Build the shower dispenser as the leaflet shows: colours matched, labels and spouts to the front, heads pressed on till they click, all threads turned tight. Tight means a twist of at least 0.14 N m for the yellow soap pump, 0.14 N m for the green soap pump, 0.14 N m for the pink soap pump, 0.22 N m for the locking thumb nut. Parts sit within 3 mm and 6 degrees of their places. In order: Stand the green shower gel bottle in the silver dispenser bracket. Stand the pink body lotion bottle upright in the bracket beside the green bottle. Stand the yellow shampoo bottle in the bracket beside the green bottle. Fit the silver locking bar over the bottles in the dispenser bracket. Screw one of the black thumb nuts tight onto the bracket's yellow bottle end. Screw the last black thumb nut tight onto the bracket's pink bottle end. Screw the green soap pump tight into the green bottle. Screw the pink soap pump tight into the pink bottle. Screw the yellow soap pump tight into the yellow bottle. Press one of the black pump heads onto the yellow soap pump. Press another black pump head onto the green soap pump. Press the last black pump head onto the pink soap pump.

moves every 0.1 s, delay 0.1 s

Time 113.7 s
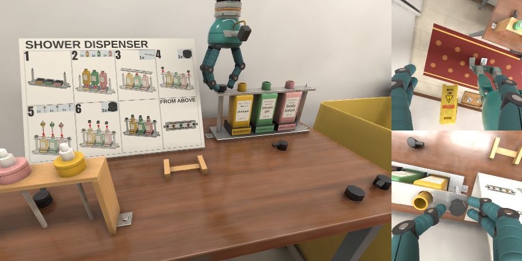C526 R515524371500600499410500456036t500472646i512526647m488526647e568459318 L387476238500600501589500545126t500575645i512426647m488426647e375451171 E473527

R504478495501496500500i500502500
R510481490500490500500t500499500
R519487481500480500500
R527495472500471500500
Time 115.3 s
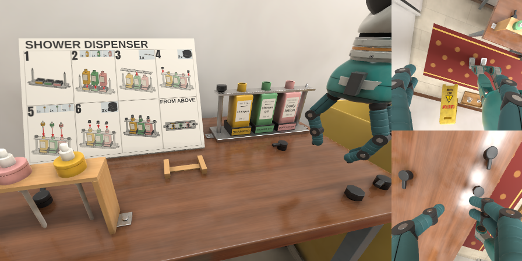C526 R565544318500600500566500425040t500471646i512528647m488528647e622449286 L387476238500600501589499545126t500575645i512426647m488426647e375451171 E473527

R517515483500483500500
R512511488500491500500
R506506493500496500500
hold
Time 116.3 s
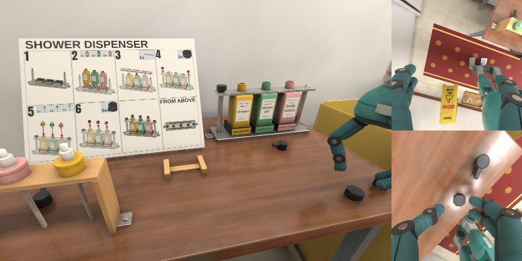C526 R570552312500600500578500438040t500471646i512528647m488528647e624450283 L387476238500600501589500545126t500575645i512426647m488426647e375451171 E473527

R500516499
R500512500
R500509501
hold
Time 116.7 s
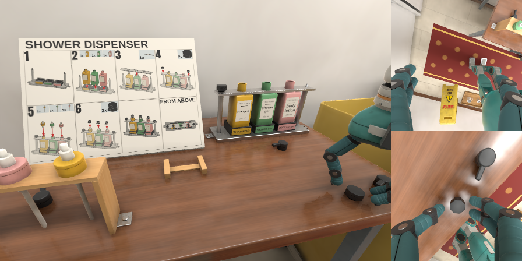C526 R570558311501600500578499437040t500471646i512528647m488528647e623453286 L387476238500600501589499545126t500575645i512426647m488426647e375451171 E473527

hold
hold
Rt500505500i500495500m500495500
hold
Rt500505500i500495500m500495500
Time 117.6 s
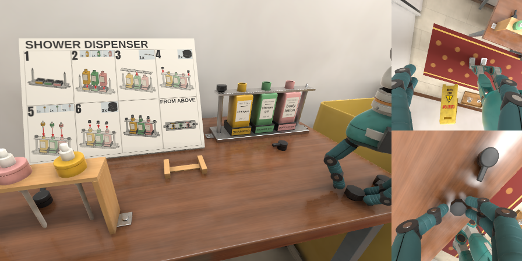C526 R570559311501600500578500437024t500479646i512520647m488520647e623453286 L387476238500600501589500545126t500575645i512426647m488426647e375451171 E473527

Rt500501500i500495500m500499500
Ri500498500
Rt500507497i500496498m500494498
Rt500514495i500492497m500490497
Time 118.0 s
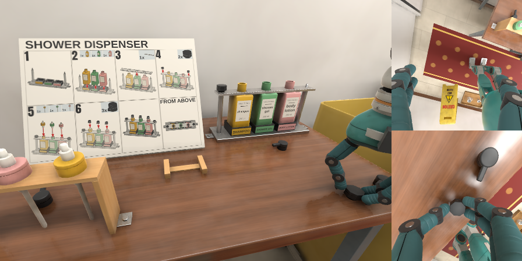C526 R570558311501600500578500437021t500480646i512517647m488519647e623453286 L387476238500600501589500545126t500575645i512426647m488426647e375451171 E473527

Rm500490497
R500495500i500492497
R500485500t500511496m500490497
R501474503500496500500
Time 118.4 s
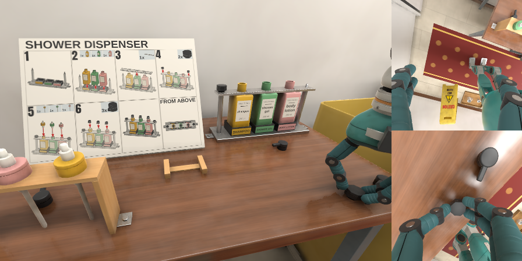C526 R570557311501600500578500437018t500482645i512517646m488518647e624451285 L387476238500600501589500545126t500575645i512426647m488426647e375451171 E473527

R502466509500490500500
R504462519500481500500
R506460531500471500500
R507463540500464500500t500512495i500491497m500489496
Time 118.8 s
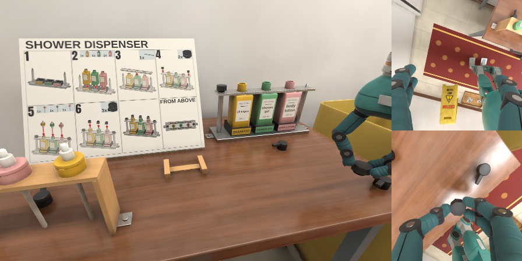C526 R572542318500600501589500455018t500482645i512517646m488518647e625445280 L387476238500600501589500545126t500575645i512426647m488426647e375451171 E473527

R508467546500459500500t500513495
R508472548500457500500t500514494i500489496m500487495
R508476548500457499500t500516494i500488496m500486495e489504517
R509479549501456499500
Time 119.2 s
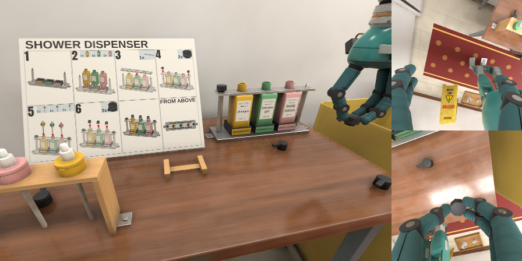C526 R575528337499600500599501514018t500482645i512517646m488518647e622446285 L387476238500600501589500545126t500575645i512426647m488426647e375451171 E473527

R509480550501456500500
R509484550500456499500
R509485551501456499500
R509488550501456499500
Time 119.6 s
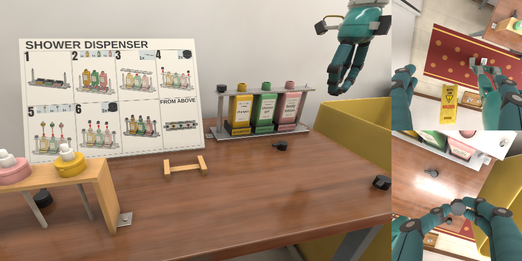C526 R579520359500600500570501571018t500483645i512517646m488518647e614451296 L387476238500600501589500545126t500575645i512426647m488426647e375452171 E473527

R509491548501457499500
R507495541501463499500
R506500531501473499500
R504504521501483499500
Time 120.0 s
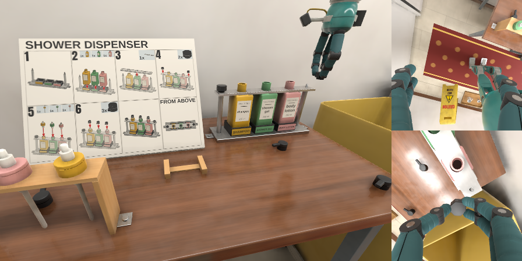C526 R582517378499600499520501598018t500483645i512517646m488518647e600457307 L387476238500600501589500545126t500575645i512426647m488426647e375452171 E473527

R502505511501492500500
R501505505
R501503502
hold
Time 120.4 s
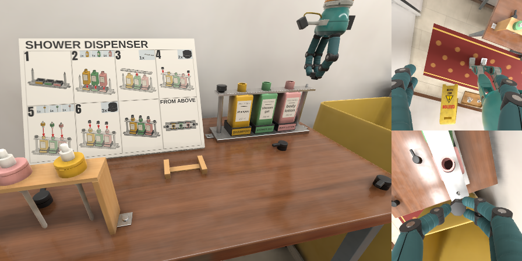C526 R583519382499600500509500600018t500483645i512517646m488518647e597458309 L387476238500600501589500545126t500575645i512426647m488426647e375451171 E473527

hold
R493504501500500499500
R488507502
R490507502
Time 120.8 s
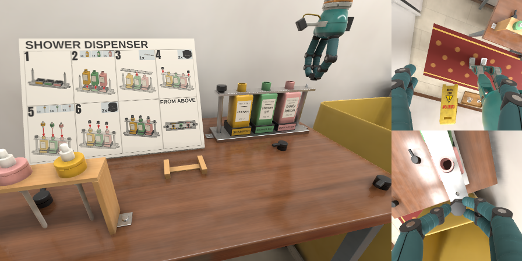C526 R581521383500600500509500600018t500483645i512517646m488518647e596459310 L387476238500600501589500545126t500575645i512426647m488426647e375452171 E473527

R497505501
R500505501
R500505500
R500505500
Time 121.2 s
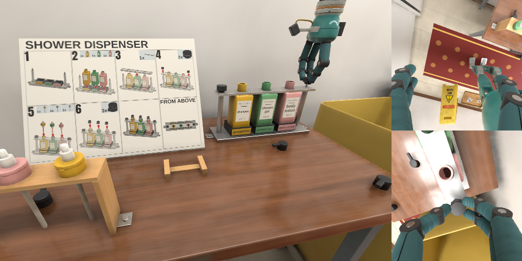C526 R579523383500600500509500600018t500483645i512517646m488518647e595460310 L387476238500600501589500545126t500575645i512426647m488426647e375452171 E473527

R500504500
hold
hold
hold
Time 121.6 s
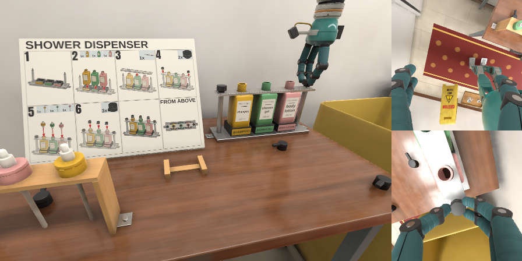C526 R579524383500600500509500600018t500482645i512517646m488518647e595461310 L387476238500600501589500545126t500575645i512426647m488426647e375452171 E473527

hold
R500501500500514500500
R500501500500529500500
R500501500500542500500
R500501501500551500500e499496500
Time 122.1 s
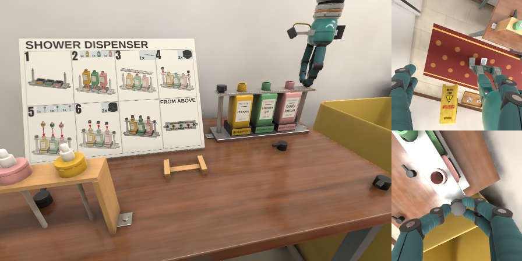C526 R579524383500600500545500589017t500483645i512517646m488518647e595461310 L387476238500600501589499545126t500575645i512426647m488426647e375452171 E473527

R500501501500556501500
R500501501500557501500
R500501501500557501500
R500501501500556501500
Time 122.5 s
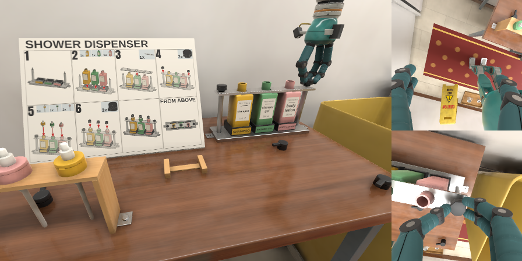C526 R579524384500600500597500526018t500482645i512517646m488518647e595459310 L387476238500600501589500545126t500575645i512426647m488426647e375451171 E473527

R500501500500557501500
R500501500499557500500
R500501501499557501500
R500501500500556501500
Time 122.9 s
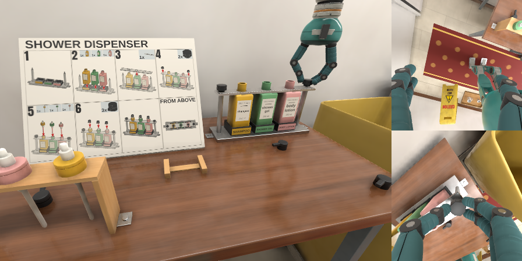C526 R579524384501600500583500445018t500482645i512517646m488518647e594459311 L386476238500600501589500545126t500575645i512426647m488426647e375451171 E473527

R501501500500557501500
R501501500500557501500
R500501500500557500500
R500501500500556500500e498496500
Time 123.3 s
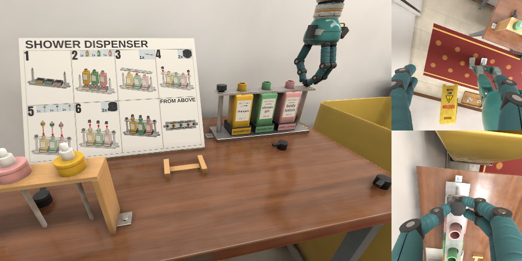C526 R579524384501600501513500401018t500482645i512516646m488518647e594459311 L387476238500600501589499545126t500575645i512426647m488426647e375451171 E473527

R500501500500556501500
R500501500500556501500
R500502500500557501500
R500501500500557501500
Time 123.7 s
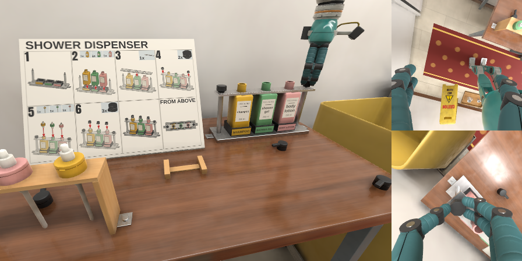C526 R580524384501600500435501424018t500482645i512516646m488518647e594458311 L387476238500600501589499545126t500575645i512426647m488426647e375452171 E473527

R500501499500556501500
R500501499500557501500
R500501499500557501500
R500502500500556501500
